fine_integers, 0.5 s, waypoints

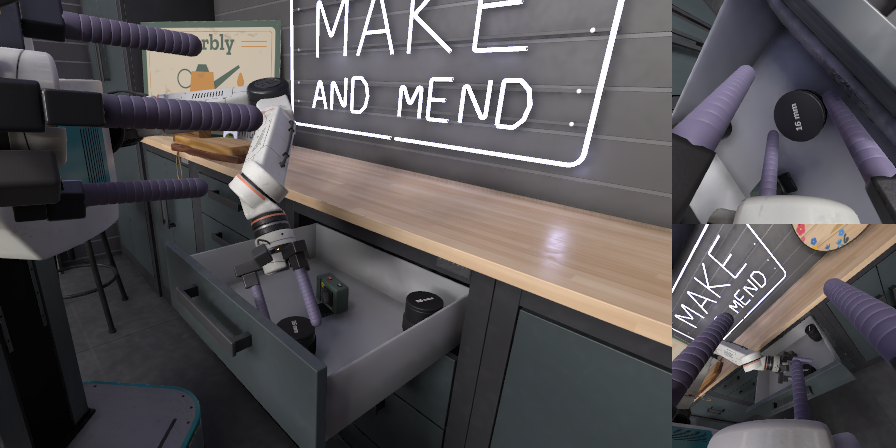R 538 -399 441, 74 67 -7, 67 -74 9, 116. L 575 -148 93, 37 -44 -82, -93 -24 -29, 90. Camera 655 -704 469, -4 94 -34, 100 6 3
53818,-39913,44053,-18608,-8082,-17942,11600,57541,-14780,9281,22165,-18651,9020,9044

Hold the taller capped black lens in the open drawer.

53800,-39828,44109,-18604,-8098,-17956,11600,60450,-13101,13207,22105,-20106,9929,9044
